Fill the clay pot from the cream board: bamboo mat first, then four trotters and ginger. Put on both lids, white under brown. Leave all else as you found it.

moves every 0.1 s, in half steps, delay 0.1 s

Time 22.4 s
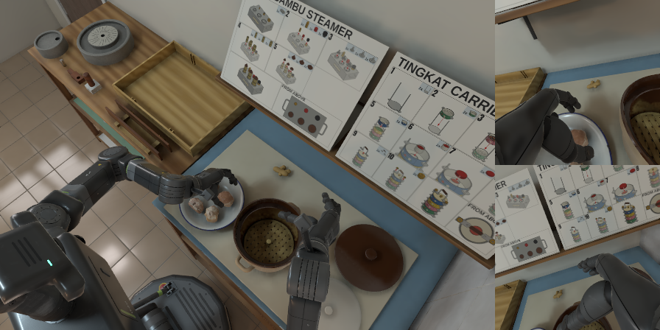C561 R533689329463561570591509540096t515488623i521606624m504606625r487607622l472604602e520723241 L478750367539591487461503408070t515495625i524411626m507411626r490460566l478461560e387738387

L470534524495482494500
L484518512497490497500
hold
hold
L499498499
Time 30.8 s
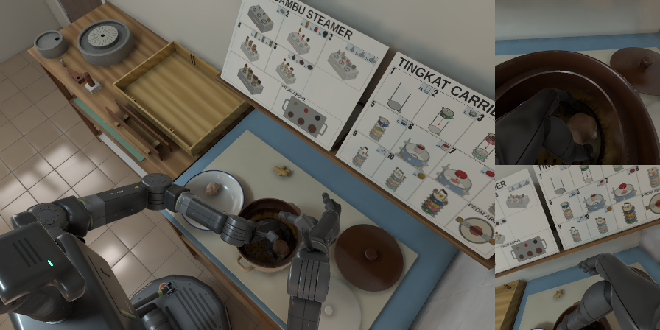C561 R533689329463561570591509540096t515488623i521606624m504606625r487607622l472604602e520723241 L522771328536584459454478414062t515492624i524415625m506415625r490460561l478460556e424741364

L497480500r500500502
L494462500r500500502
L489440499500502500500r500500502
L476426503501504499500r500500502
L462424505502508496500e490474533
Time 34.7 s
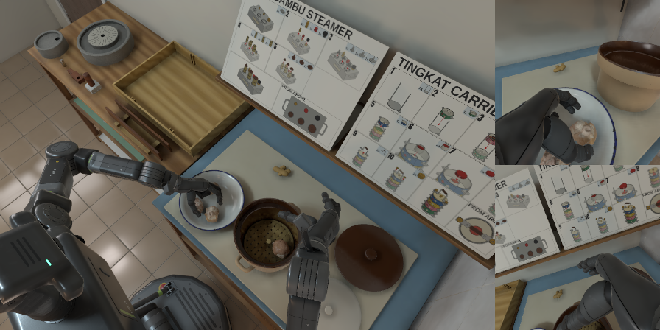C561 R533689329463561570591509540096t515488623i521606624m504606625r487607622l472604602e520723241 L463767360533580450417500444065t515493624i524413625m506413625r490460566l479461560e349732388

L503530492t500490499i500504500m500504499r500500499l500500499
L500520494t500497500i500504500m500504500r500499500l500499500
L502508496t500496500r500500501l501500500
Li500503500m500504500r500500501
Lt500494500i500503500r500500499
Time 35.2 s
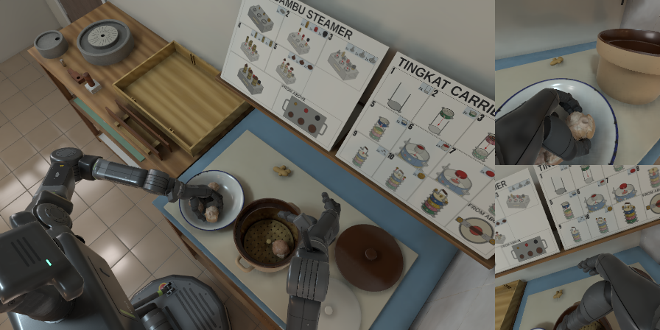C561 R533689329463561570591509540096t515488623i521606624m504606625r487607622l472604602e520723241 L464775359533580451417500444047t515484624i524422625m506421625r490460566l479461559e350736386

Lt501486498i499506499m500505499r500500497l500500497
Lt502480496i499510499m500509498
Lt501480495i499510498m500511497r500500497
Lt501480495i499511498m500513497r500500497l501499497
Lt501480495m500513497r500500497
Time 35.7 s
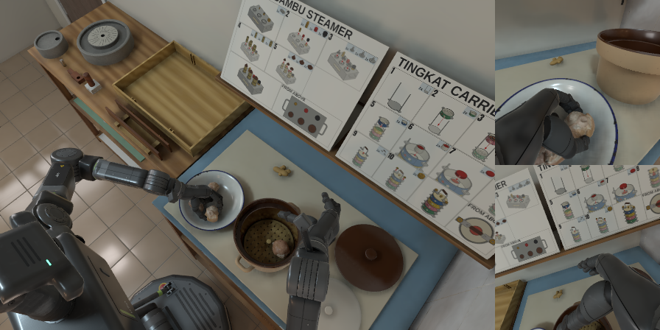C561 R533689329463561570591509540096t515488623i521606624m504606625r487607622l472604602e520723241 L464775358533580451417500444038t516478624i523427625m506423625r490460563l479461557e350736386

Lr500500497
Lt501479495r500500497l500500498
hold
L497492500r500499497l500500498
L497482503
L500462503503500503500
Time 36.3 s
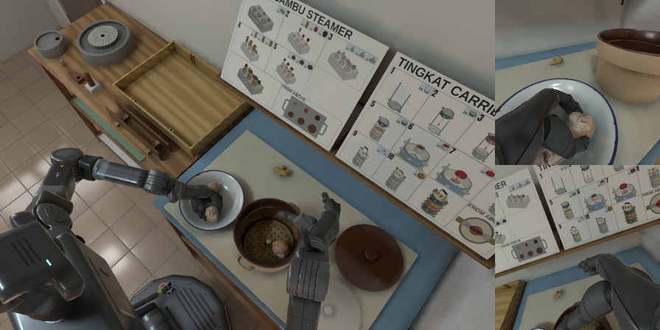C561 R533689329463561570591509540096t515488623i521606624m504606625r487607622l472604602e520723241 L464775359533580450417500444037t515478624i523428625m506424625r490460558l479460553e350736386

L504440502504502504500r499499499l500499499e517474519
L517420495508504509500e540476526
L532408487515506514500e576484528
L547400477518508516500r500498499l500499499e610488527
L552402472520510519500
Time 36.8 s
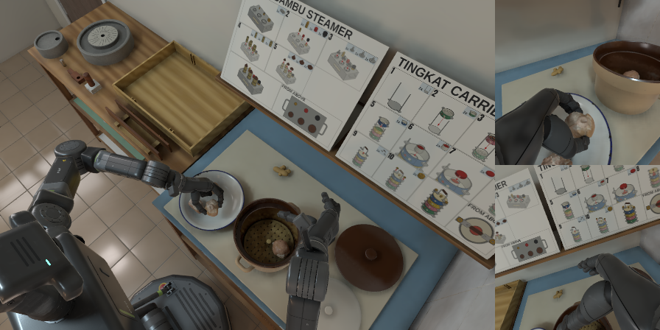C561 R532689329463561570591509540096t515488623i521606624m504606625r487607622l472604602e520723241 L467760358527585455416498446037t515478624i523428625m506424625r490459556l478459551e359731391

L560408468522512521500
L566414462523512522500
L570428458524512524500
L573446456524512524500
L572472457524510524500
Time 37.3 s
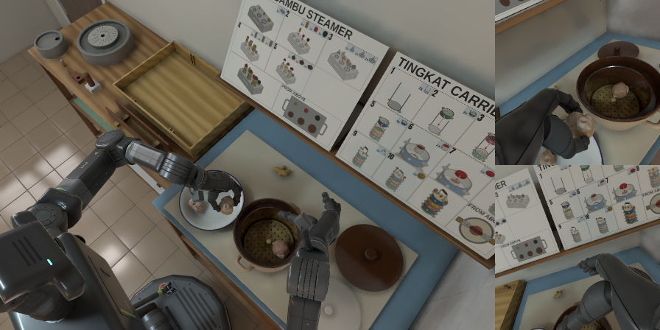C561 R533689329463561570591509539096t515488623i521606624m504606625r487607622l472604602e520723241 L482738351506595470412491454037t515478624i523428625m506424625r490457556l478458550e396722393

L566496459523508520500
L550510469518508514500
L532514479511506509500
L516508491507502505500
L504502496
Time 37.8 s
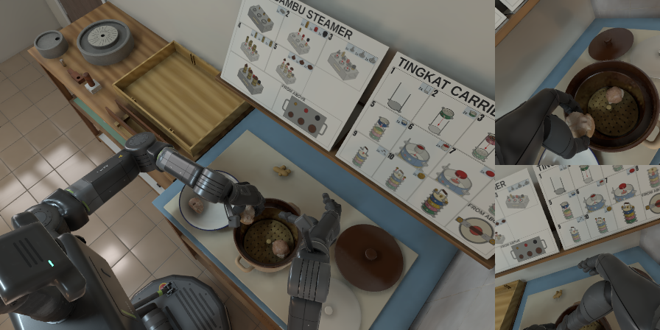C561 R533689329463561570591509540096t515488623i521606624m504606625r487607622l472604602e520723241 L497737342488598487410484459037t515478624i523428625m506424625r490457556l478458550e421714383

hold
hold
hold
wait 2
L496498501
hold
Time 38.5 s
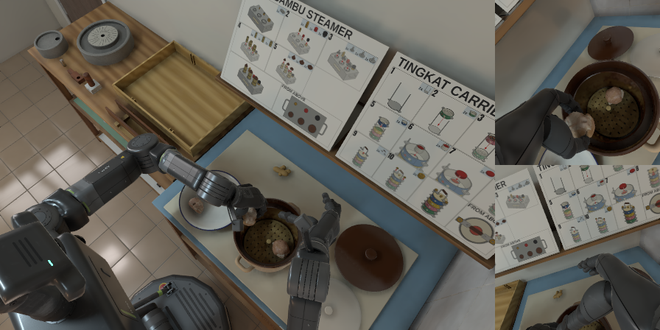C561 R533689329463561570591509540096t515488623i521606624m504606625r487607622l472604602e520723241 L498737342488599488410484458037t515478624i523428625m506424625r490457556l478458550e422713382

L497498503
hold
hold
hold
L501508499503502503500
L507524499505504506500
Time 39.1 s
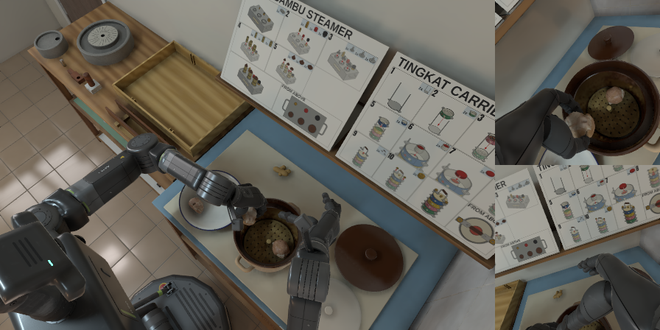C561 R533689329463561570591509540096t515488623i521606624m504606625r487607622l472604602e520723241 L498738342488599488410484458037t515478624i523428625m506424625r490457556l478458550e422713383

L516546497512506511500
L524566494516508515500e531504472
L526578487520510519500e539506462
L521582481522510518500e540510458
L511582479518508514500t500479495
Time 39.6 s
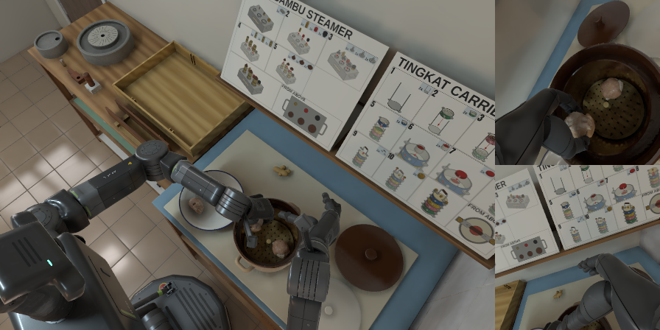C561 R533689329463561570591509540096t515488623i521606624m504606625r487607622l472604602e520723241 L503753341474597502410477462037t515478624i523428625m506424625r490457556l478458550e428715377

L502578485512506511500
L498562491
L496546496
L497528500
L497516500t500484496i500506499m500509498
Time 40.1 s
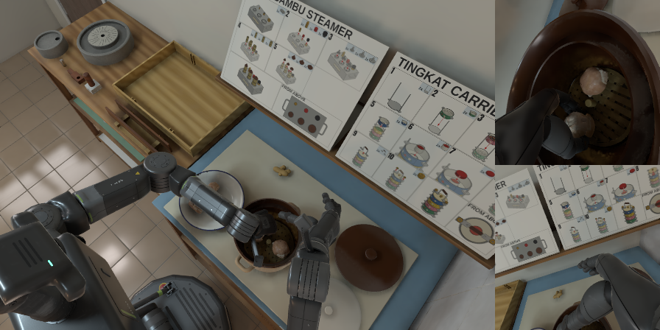C561 R533689329463561570591509540096t515488623i521606624m504606625r487607622l472604602e520723241 L504770338468594510411474463037t515478624i523428625m506424625r490457556l478458550e432721370

L497506500t500495499i500502500m500503499
L497502500t500501500i500499500m500499500
Lt501501500m500499500
Lt501501500i500498500m500498500
Lt501502500i500497500m500498500
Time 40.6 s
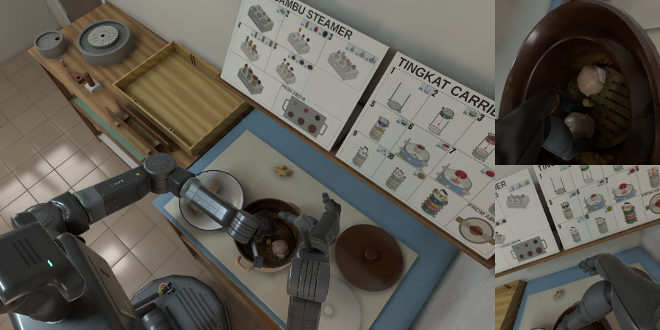C561 R533689329463561570591509540096t515488623i521606624m504606625r487607622l472604602e520723241 L504772338469594510411474463041t514481624i524427625m506422625r490457556l478458550e432722370

Lt500507500i500494500m500494500r500501501l500501501
Lt500509500i500492500m500493500r500501502l501503503
Lm500495500r500502506l500501504
Lt501503500m500499500r500501504l500501503
Lr500501506l501501505
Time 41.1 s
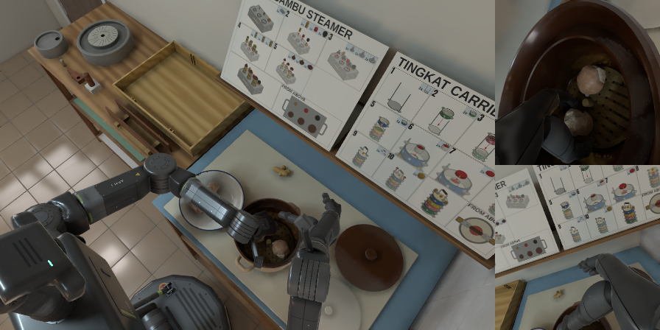C561 R533689329463561570591509540096t515488623i521606624m504606625r487607622l472604602e520723241 L504772338469594510411474463058t514489624i524418625m506415625r490459560l478460554e431722370

Lr500501505l501501504
L497492500l501500504
L497480500r500500502
L500458500500498497500
L504436499502494496500
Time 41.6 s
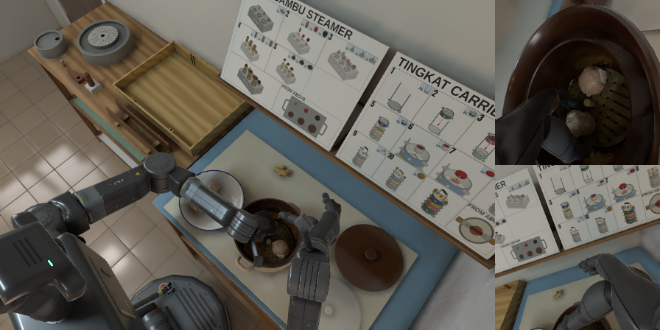C561 R533689329463561570591509540096t515488623i521606624m504606625r487607622l472604602e520723241 L504770338469594510411474463058t515490624i524418625m506415625r490460566l479461559e432722370

L507420496500488492500m500501500e513462502
L507414496499480484500m500502500e511462503
L500416503497474479500e502466511
L489422512497470476500e490462522
L475432523498470474500e478450536
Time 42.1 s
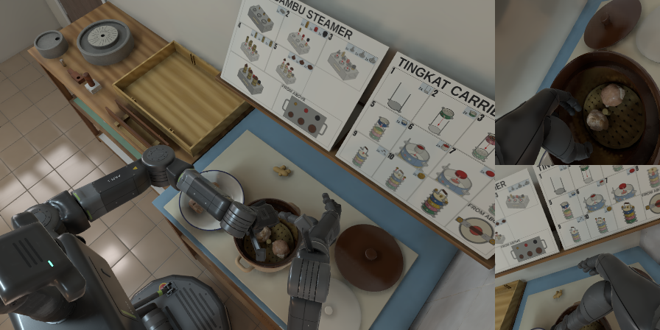C561 R533689329463561570591509540096t515488623i521606624m504606625r487607622l472604602e520723241 L506750338480598505415485449057t515490624i524418625m506417625r490460566l479461559e433713372

L465440529498468474500e469446544
L456454535497468476500e462468542
L451464536497470476500
L450474537497470476500
L447486540497470476500e448496538
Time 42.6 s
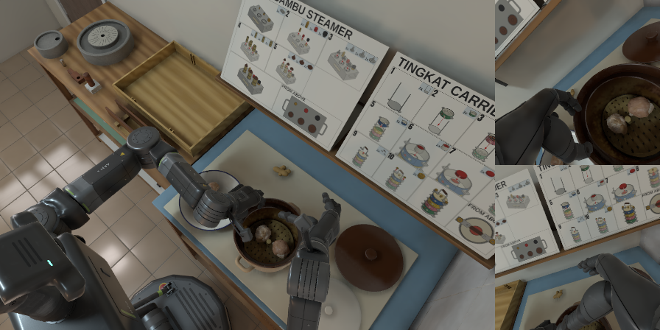C561 R533689329463561570591509540096t515488623i521606624m504606625r487607622l472604602e520723241 L497738346502600501431502428057t515490624i524418625m506417625r490460566l479461559e425705382

L445498544497468476500e444490540
L445508544497470476500e443506532
L444518542497470476500e442524528
L444526542498470477500
L443532544500468476500
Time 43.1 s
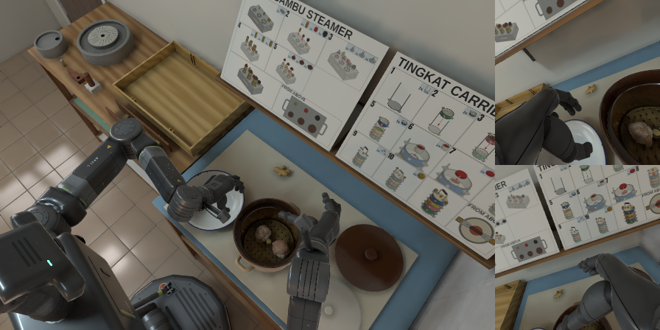C561 R533689329463561570591509540096t515488623i521606624m504606625r487607622l472604602e520723241 L484739357524597502455513412057t515490624i524418625m506417625r490460566l479461559e410707391

L444536542498468474500
L444540542497468476500
L445542544497470476500e431536511
L445544544498470474500e432530508
L445546544498468474500e433530504
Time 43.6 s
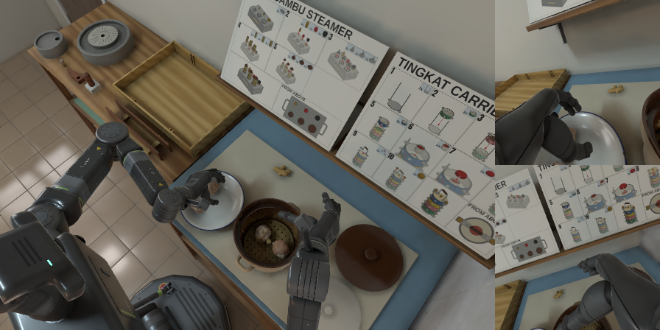C561 R533689329463561570591509540096t515488623i521606624m504606625r487607622l472604602e520723241 L471749369544589510484518403057t515490624i524418625m506417625r490460566l479461559e394717395

L447544540498470477500e436538498
L451542536498472480500e439538495
L462532529498478483500
L475520520499486487500
L485512511502492493500
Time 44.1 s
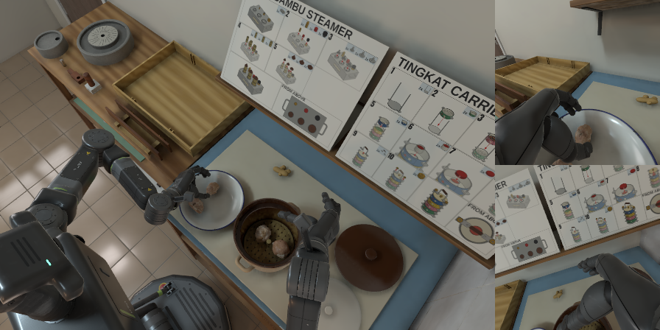C561 R533689329463561570591509540096t515488623i521606624m504606625r487607622l472604602e520723241 L460759378556580520511517402057t515490624i524418625m506417625r490460566l479461559e378725395

hold
L497500500500498500500
L499498499
hold
hold
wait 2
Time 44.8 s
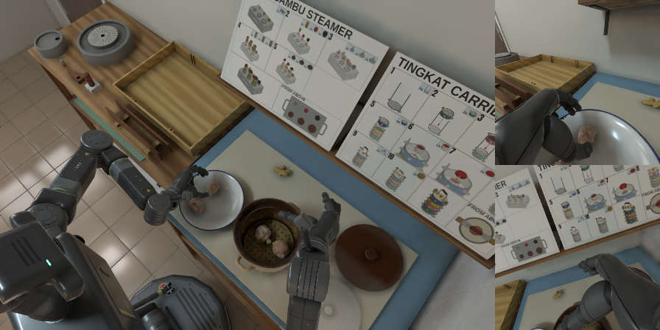C561 R533689329463561570591509540096t515488623i521606624m504606625r487607622l472604602e520723241 L459760380557579522514517402057t515490624i524418625m506417625r490460566l479461559e376726395

L500496497
hold
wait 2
L500508500
L503520503
L507538507
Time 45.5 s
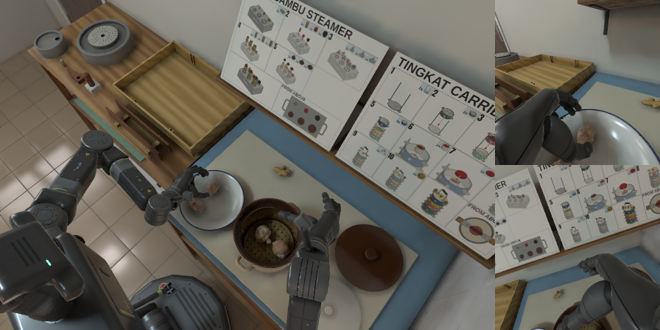C561 R533689329463561570591509540096t515488623i521606624m504606625r487607622l472604602e520723241 L459761380557579522514517402057t515490624i524418625m506417625r490460566l479461559e376726395

L512550511t500497500i500503500m500503500
L512550511t500494500i500505500m500505500e502514496
L510542508i500505500e503510497
L505530506t500495500i500505500m500505500
L503518500t500501500i500500501m500501500
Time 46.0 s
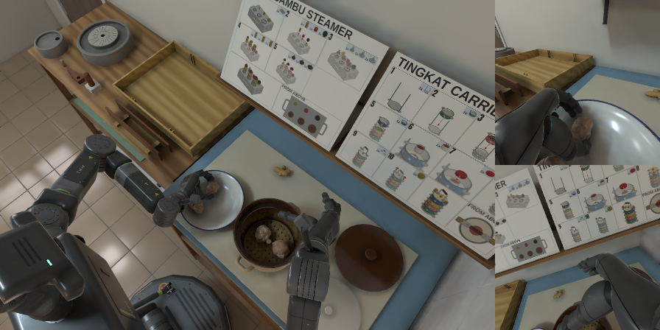C561 R533689329463561570591509540096t515488623i521606624m504606625r487607622l472604602e520723241 L462773382557579521513517402047t515484624i524423625m506422625r490460566l479461559e376730393

L500506500t500495500i500502500m500502500
Lt501486498i499507499m500506499r500500497l500500498
Lt501478495i499511498m500510497
Lt501480495i499511498m500511497r500500497l501500497
Lt501481495i499512498m500511497r500500497
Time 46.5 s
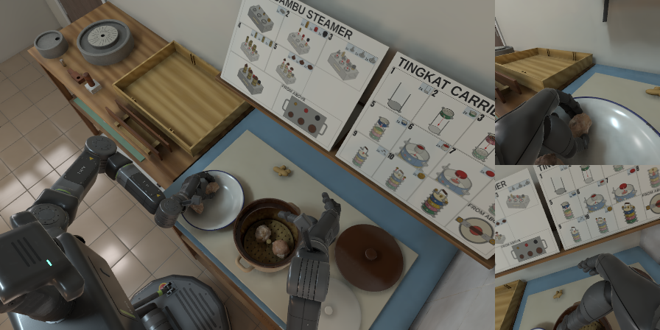C561 R533689329463561570591509540096t515488623i521606624m504606625r487607622l472604602e520723241 L463775382557579522514517402034t516476623i524427625m506427624r490460563l479461558e376731393

Lm500511497l501499498
Lr500500497l500500498
Lt502480495i499511498m499511498l500500498
L499500499r500499497l500500498
hold
